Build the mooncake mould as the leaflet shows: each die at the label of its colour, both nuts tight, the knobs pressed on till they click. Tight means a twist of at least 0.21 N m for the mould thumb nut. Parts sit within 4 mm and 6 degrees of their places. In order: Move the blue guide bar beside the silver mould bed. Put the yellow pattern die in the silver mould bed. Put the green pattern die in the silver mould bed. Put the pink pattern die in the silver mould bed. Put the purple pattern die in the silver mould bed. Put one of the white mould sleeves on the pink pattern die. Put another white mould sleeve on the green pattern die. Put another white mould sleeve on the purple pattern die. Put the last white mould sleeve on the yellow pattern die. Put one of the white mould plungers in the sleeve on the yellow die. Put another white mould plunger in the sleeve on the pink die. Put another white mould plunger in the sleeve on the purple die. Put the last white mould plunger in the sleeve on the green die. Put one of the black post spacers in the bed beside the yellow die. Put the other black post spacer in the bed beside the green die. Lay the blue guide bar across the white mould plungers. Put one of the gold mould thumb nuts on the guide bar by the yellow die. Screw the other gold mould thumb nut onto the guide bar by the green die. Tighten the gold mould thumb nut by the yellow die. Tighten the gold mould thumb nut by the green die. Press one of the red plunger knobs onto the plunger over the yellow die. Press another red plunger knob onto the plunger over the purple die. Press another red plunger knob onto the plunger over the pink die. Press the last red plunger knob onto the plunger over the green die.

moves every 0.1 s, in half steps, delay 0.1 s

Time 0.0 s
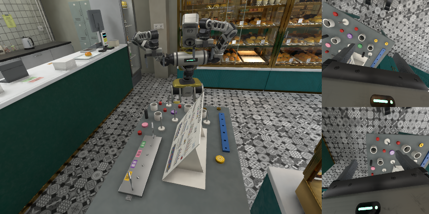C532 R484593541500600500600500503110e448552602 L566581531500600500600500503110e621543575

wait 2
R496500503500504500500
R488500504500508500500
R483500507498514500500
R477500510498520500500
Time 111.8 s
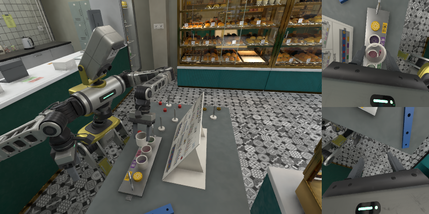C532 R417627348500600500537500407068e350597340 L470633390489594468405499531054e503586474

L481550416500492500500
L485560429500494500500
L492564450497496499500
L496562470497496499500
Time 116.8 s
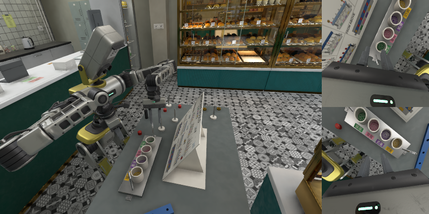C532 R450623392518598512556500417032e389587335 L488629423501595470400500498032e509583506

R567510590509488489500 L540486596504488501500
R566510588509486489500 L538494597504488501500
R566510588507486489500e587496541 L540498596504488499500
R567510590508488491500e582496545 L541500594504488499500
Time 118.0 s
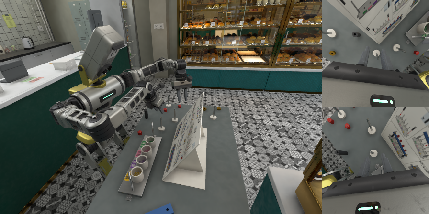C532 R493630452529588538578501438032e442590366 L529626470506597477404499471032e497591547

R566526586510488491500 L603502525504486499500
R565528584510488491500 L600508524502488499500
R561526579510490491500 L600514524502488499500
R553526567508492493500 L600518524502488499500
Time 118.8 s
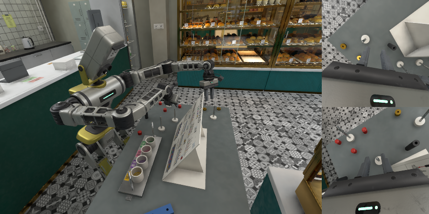C532 R515640482530580552587500450032e454602395 L573633482508598482411499454032e506591529

R504502499 L547540510501494497500
L527532506501496497500
L515522499
L506510500
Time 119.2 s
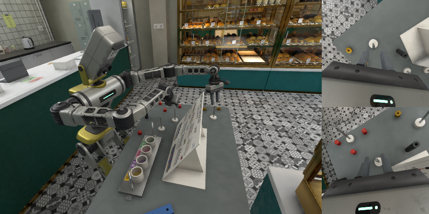C532 R515641482530579553587500450032e454603396 L582641484510598483413500450032e509594517

L502502499
hold
hold
R500508500
R500518500
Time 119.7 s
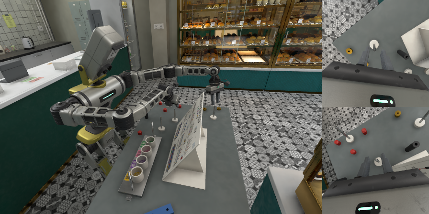C532 R515641482530579553587500450032e454603396 L582642484510598483413500450032e509594517

R500530500
R500538500
R500540500
R499536498
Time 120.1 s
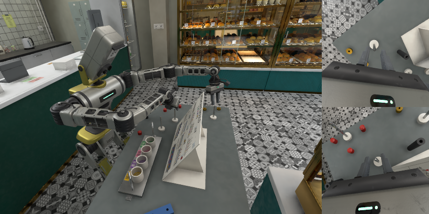C532 R515649482530579553587500450032e454607396 L582642484510598483413500450032e509594517

R500526500
R500514500
hold
hold
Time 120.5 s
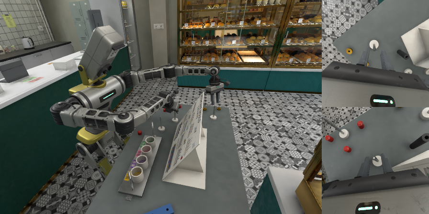C532 R515653481530579553587500450032e454609396 L582642484510598483413500450032e509594517

R500500500500500500468
hold
hold
hold
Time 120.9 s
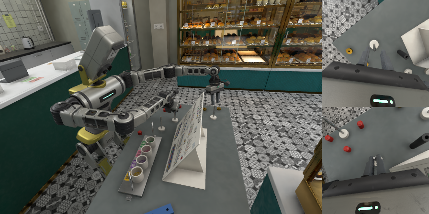C532 R515653481530579553587500450008e454609396 L582642484510598483413500450032e509594517

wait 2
R499490498
R496480493
R488468477500498500500
R483462459
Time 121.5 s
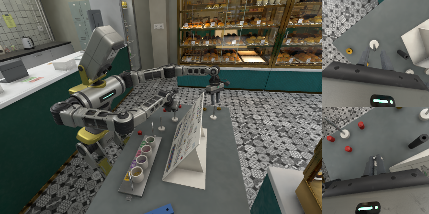C532 R514649479530579553587500451008e454607393 L582642484510598483413500450032e509594517

R475458437500496500500
R466462421498492501500
R460464410500492500500
R456470405501492502500
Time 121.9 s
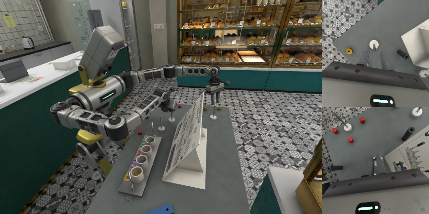C532 R508641465529580554589499454008e450604381 L582642484510598483413500450032e509594517

R456474403501492502500
R458480402501492502500
R457484400500492500500
R455486401500492500500
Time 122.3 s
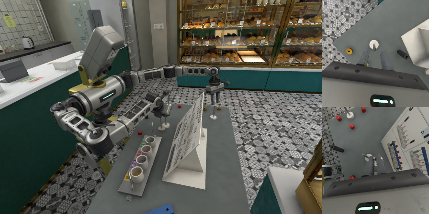C532 R497635441525579556591499459008e436604357 L582642484510598483413500450032e509594517

R455488401499492503500
R457490400499492503500e428500441
R457490400500492500500e423498445
R455488399500492500500
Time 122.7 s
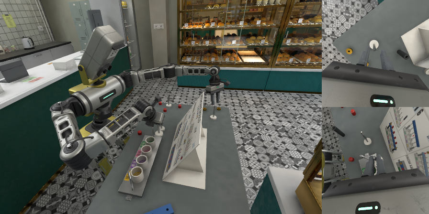C532 R487632419522579557593499464008e420604344 L582642484510598483413500450032e509594517

R455490399501492502500
R457492400501492502500
R457496400500492500500
R457500398500492500500
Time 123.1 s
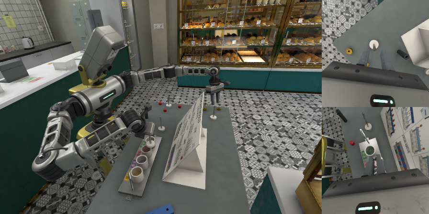C532 R478630400519579558595500469008e407605338 L582642484510598483413500450032e509594517

R457506398499492503500
R458510402499492503500
R465512417500492500500
R470514432500494500500
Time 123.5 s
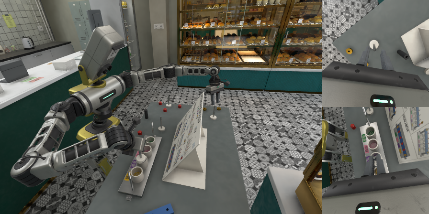C532 R468632376515579559597500476008e390606334 L582642484510598483413500450032e509594517

R481514454
R489512474500498500500
hold
R499500496
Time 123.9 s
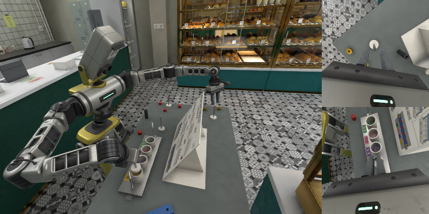C532 R465634369514579559597500477008e387607334 L582642484510598483413500450032e509594517

hold
R500500500
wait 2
R500504500 L500508500
R502510499 L500518500
R502514499 L501530502
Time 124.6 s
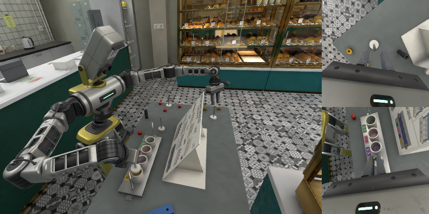C532 R465635369514579559597500477008e387607334 L582642484510598483413500450032e509594518

R500518500 L501538502
R500518500e496496499 L500538500
R500516500e496496499 L500536500
R500518500 L500526500
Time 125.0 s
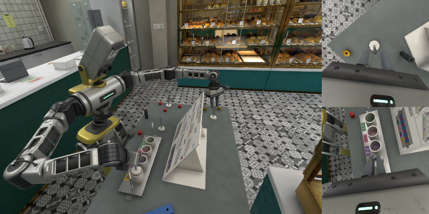C532 R465638369514579559597500477008e386608334 L583650484510598483413500450032e509598518

R500524500 L501514502
R500524500 L500504500
R500524500 L500502500500500500468
R500518500
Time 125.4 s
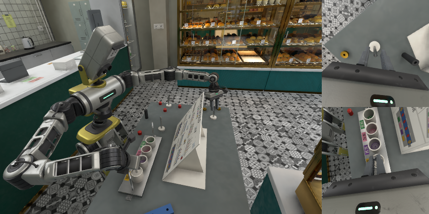C532 R465644369514579559597500477008e386609334 L583654484510598483413500450032e509600518

R500510500
R500504500
hold
hold
R500502500500500500515 L498490501
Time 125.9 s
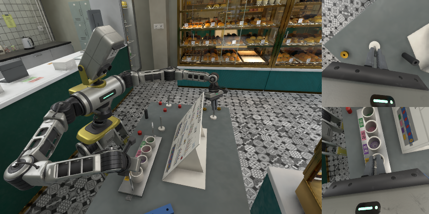C532 R465646369514579559597500477008e386610334 L583654484510598483413500450009e509600518

R500500500 L492480502
R500492500 L477470507500502500500
R500476500 L460464513500506500500
R496456499498502501500 L440464522498510501500
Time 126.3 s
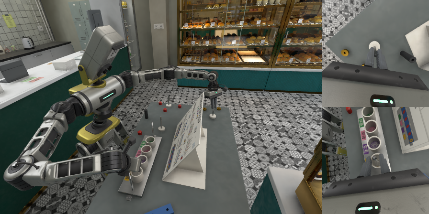C532 R465645369514579559597500477023e386610334 L580650485510598483413501451009e508598523

R492442496496504501500 L421466530499512503500
R485436492494510502500 L410470533501512502500
R475440489490516503500 L406472533501514502500
R465456482485522505500 L404474529501514502500
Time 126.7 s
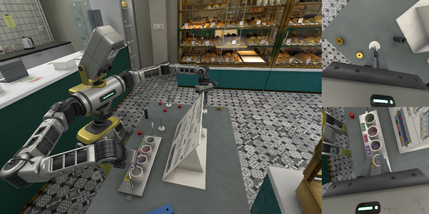C532 R462632368516582555596500472023e383604333 L562642492509598482409501459009e498596546

R459472478483526506500 L408474521499514503500
R455484477483528507500 L414474501499514503500
R452490476484528509500 L421474477500514500500
R450490476484528509500 L430474451501514502500e495488504
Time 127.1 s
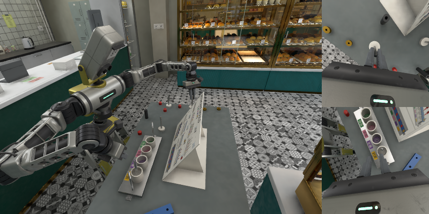C532 R453626363522589541588500453023e372600334 L542636494507598481405501469009e489596556

R450490476483528512500 L435474431501514502500
R450492476483528514500 L441476420500514500500
R452492476485528513500 L442478418498514501500
R450490476485528513500 L441480416499514503500
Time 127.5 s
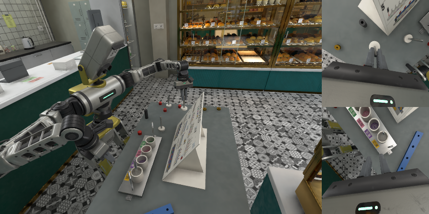C532 R443624359521594526577500437023e365598335 L529632481505598481403501478009e492594553

R448490477486528515500 L441486414501514502500
R448492477488530514500 L441496414500514500500e533476445
R448492477488530514500 L439502417498514501500
R446496477488528516500 L439504417498514501500
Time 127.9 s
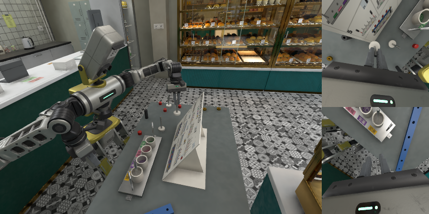C532 R430622353514598510559500419023e357597337 L514629460502598481401500490009e501589539

R449504479491526518500 L441506414500514500500
R456514481492524515500 L441506414500514500500
R462520485494520513500 L441506414498514501500
R472522490495514510500 L441508416498514501500
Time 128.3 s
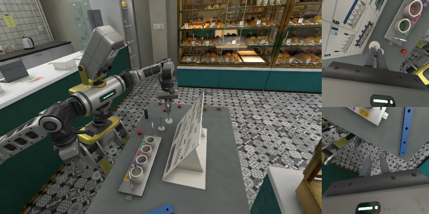C532 R421623349505600502544500410023e353597339 L502630444500598481400500499009e506587525

R485520494498508507500 L441508416500514500500e511482410
R495510497 L441506414500514500500e505484406
L441506414498514501500e499490406
R500500500 L441506416498514501500e493496406
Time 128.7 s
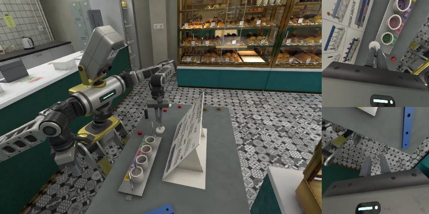C532 R417627347500600500537500407023e350598340 L489631425498598481400500510009e509584505

L442508420500512500500
R500500500 L450510430500510500500
L461512443497510499500
L473510462
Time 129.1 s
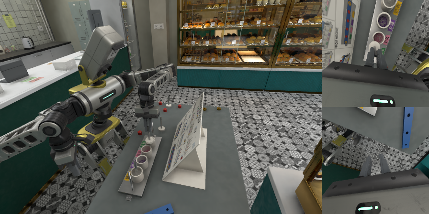C532 R417627347500600500537500407023e350598340 L476633407496598482402500519009e506583484

L485508480500504500500
L495504491
L499502498
hold
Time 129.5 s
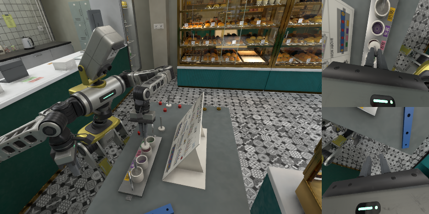C532 R417627347500600500537500407023e350598340 L472635402496598481403500523009e504584478

hold
hold
L500504500
L502508499
L502514499
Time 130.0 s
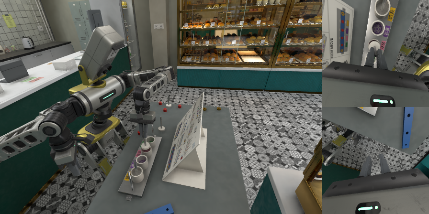C532 R417627347500600500537500407023e350598340 L472636402496598481403500523009e504584478

L502518499
L500518500
L501516502
L501518502
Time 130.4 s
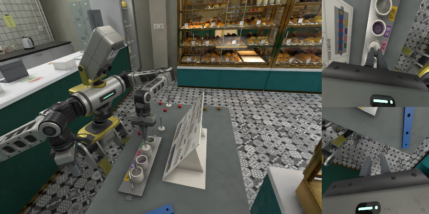C532 R417627347500600500537500407023e350598340 L473640402496598481403500523009e504586478

L500522500
L500524500
L500524500
L500518500
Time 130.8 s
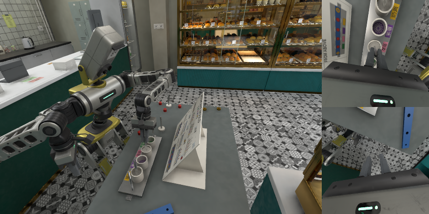C532 R417627347500600500537500407023e350598340 L473645402496598481403500523009e505589478

L500510500
L500504500
hold
hold
L500500500500500500514
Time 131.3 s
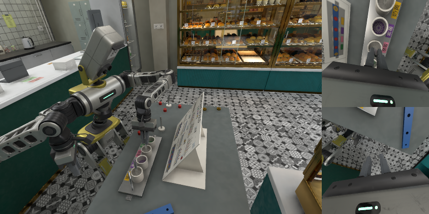C532 R417627347500600500537500407023e350598340 L473647402496598481403500523009e505590478

hold
hold
hold
L500494500
L500484500
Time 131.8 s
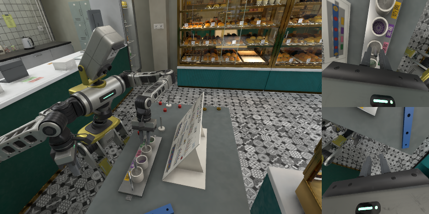C532 R417627347500600500537500407023e350598340 L473647402496598481403500523023e505590478

R501498504500500500509 L501468502
R505492509500498500500 L502450506
R515486520500494500500 L508440518
R527484538500490500500 L517438532
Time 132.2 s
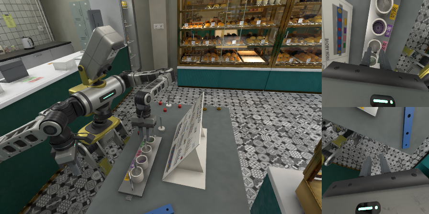C532 R418626349500600500538500408023e353598339 L473638403496598481403500523023e505585480

R538486559500488500500 L526448553500500500509
R549488574500484500500e580482480 L534464571500502500500
R556492583500480500500 L540478584502506499500
R558496588500478500500 L544488591504510501500
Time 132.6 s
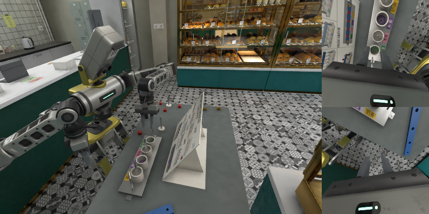C532 R427622363500600500548500412032e370595334 L480628416496598481403501524032e508582496

R558500588500478500500e606474497 L545494593506512500500e505508593
R558502588500478500500e603466507 L543498593506514498500e498506591
R558506586502480499500e600464516 L543500593506516498500
R558510586502480499500e598466525 L543502593506516498500
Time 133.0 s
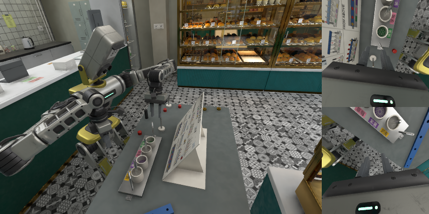C532 R440623382500600499562500422032e393588335 L489626436495599484406501534032e508584517

R558512586500480500500 L543504593506514498500
R558514588501478497500 L541504594508514498500
R558514588502478499500 L537504595508514498500
R559514586502480499500 L532504597506516498500
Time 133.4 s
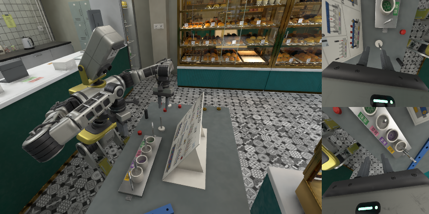C532 R451625399500600500573500431032e411585341 L498627455495599489410500543032e505588531

R559514586501480497500 L524504599506516498500
R558512586499478498500 L514504601505514496500
R558514586500478500500 L507502601505514496500
R558518586502480499500 L504504604506514498500
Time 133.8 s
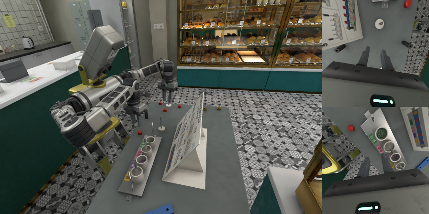C532 R464628418500600499583500444032e432584356 L503628477496600493415501553032e495593549

R559522584501480497500 L504506602506514498500
R557524585501480497500 L504508602505516496500
R556528583502480499500 L504510602505516496500
R558530582502480499500 L504512602505514496500
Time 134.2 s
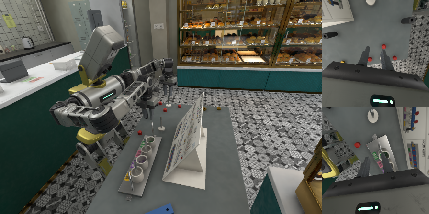C532 R477633438500600500590500457032e446586374 L504629500498600496422500563032e480598565

R554530575499480498500 L502518598505512496500
R544530564499484498500 L503526594504510499500e424526531
R531526545502488499500e512508549 L503534581502506499500
R521518527e508506531 L503538562
